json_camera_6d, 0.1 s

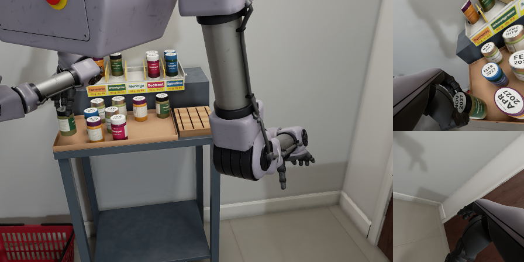R 295 133 1104, 29 83 48, 55 -55 63, 96, tips 15 -12 123, 26 105 124, 5 106 125, -16 106 122, -40 102 103. L -427 -70 1143, -16 93 32, 62 35 -71, 42, tips 15 -18 124, 23 -76 125, 5 -74 125, -11 -40 61, -27 -38 56. Base. Camera 1365, -2 -89 -45
{"right": {"position": [0.295, 0.133, 1.104], "rotation": [-0.785, -0.084, 0.613, 0.549, -0.552, 0.627], "gripper": 0.096, "thumb": [0.015, -0.012, 0.123], "index": [0.026, 0.105, 0.124], "middle": [0.005, 0.106, 0.125], "ring": [-0.016, 0.106, 0.122], "little": [-0.040, 0.102, 0.103]}, "left": {"position": [-0.427, -0.070, 1.143], "rotation": [0.771, -0.089, 0.630, 0.617, 0.346, -0.706], "gripper": 0.042, "thumb": [0.015, -0.018, 0.124], "index": [0.023, -0.076, 0.125], "middle": [0.005, -0.074, 0.125], "ring": [-0.011, -0.040, 0.061], "little": [-0.027, -0.038, 0.056]}, "base": [0.000, 0.000, 0.000]}

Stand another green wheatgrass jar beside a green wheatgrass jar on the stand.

{"right": {"position": [0.294, 0.133, 1.104], "rotation": [-0.785, -0.083, 0.613, 0.549, -0.553, 0.627], "gripper": 0.096, "thumb": [0.015, -0.012, 0.123], "index": [0.026, 0.105, 0.124], "middle": [0.005, 0.106, 0.125], "ring": [-0.016, 0.106, 0.122], "little": [-0.040, 0.102, 0.103]}, "left": {"position": [-0.427, -0.103, 1.126], "rotation": [0.804, -0.069, 0.590, 0.571, 0.363, -0.736], "gripper": 0.028, "thumb": [0.016, -0.031, 0.122], "index": [0.023, -0.069, 0.124], "middle": [0.005, -0.068, 0.123], "ring": [-0.011, -0.040, 0.060], "little": [-0.027, -0.038, 0.054]}, "base": [0.000, 0.000, 0.000]}
